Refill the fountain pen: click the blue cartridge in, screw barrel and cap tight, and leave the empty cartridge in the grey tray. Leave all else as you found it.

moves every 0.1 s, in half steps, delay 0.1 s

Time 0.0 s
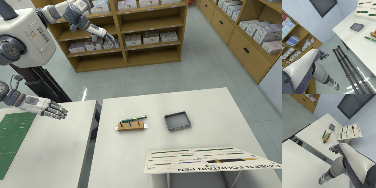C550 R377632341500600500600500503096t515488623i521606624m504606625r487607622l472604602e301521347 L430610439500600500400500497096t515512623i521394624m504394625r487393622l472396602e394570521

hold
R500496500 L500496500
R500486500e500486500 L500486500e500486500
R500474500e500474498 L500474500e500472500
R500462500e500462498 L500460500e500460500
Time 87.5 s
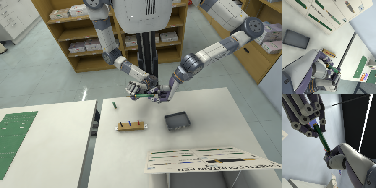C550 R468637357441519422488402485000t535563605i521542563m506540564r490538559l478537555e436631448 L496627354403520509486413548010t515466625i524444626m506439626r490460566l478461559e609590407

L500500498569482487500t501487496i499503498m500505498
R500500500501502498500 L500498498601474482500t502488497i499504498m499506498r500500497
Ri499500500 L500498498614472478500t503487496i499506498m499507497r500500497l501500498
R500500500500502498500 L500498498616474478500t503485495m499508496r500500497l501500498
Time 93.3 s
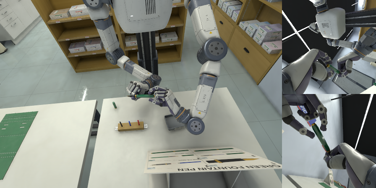C550 R469638358436524427481403485000t535563605i520542563m506540564r490538559l478537555e441631447 L497627353407516533493581441019t515470624i524436625m506436625r490460566l479461559e564595381

Lt500496500i500505500m500505500
Ri499500501 Lt500496500i500505500m500506500
Li500506500m500506500
Ri499499501 Lt500497499i499502499m500502499
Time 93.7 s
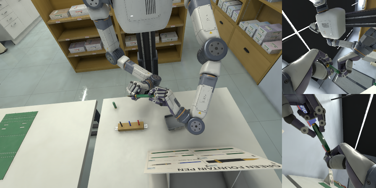C550 R469638358436524427481403485000t535563605i521543563m506540564r490538559l478537555e441631447 L497627353407516533493581441010t515467625i524441626m506442626r490460566l479461559e564595381

L500500500508498498500t501489496i499503498m500503497r500499499l500500499
L498500500545490489500t502483494i498505497m500505496r500500497l500500497
R500500500500502500500 L500500502587482479500t502482494i498508497m499508496l501500497e565528540
L503500503609476474500r500500497
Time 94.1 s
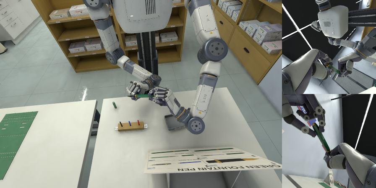C550 R468638358436524427481403485000t535563605i521542564m506540564r490538559l478537555e441631447 L496627353406515532497587451007t515465624i524442625m507442625r490460565l479461558e566597383

R502498501500502502500 L504500501615474472500r500500497l501499497
L504500501615474474500t502485495
L502500501615474474500r500500497l500500498e608484562
R498500500500502500500 L500498502615474472500r500500497l500500498
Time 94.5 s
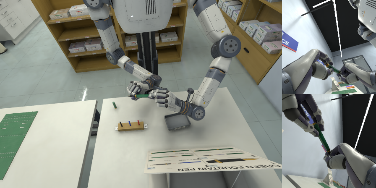C550 R469637358435523428482403485000t535563605i521542564m506540564r490538559l478537555e441631447 L497627353404510526518594530006t515464624i523443625m506443625r490460561l480460555e587600395

L500498502615474472500
R500500500500502502500 L502498501615474472500
L502498500611474473500r499499498l500499499
L502498501599478476500
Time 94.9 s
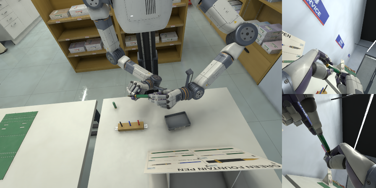C550 R468637358434523429482403485000t535563605i521542564m506540564r490538559l478537555e442631447 L497627353402512517520536591006t515464624i523443625m505443625r491460558l479460553e606593406

Ri500501500 L499500504584484480500
R498500500502502500500 L499500502576486482500t501485495r500498499l500499499e505530546
Ri500500499 L500500502581484478500e494530526
Rt495517477 L502500500595480475500
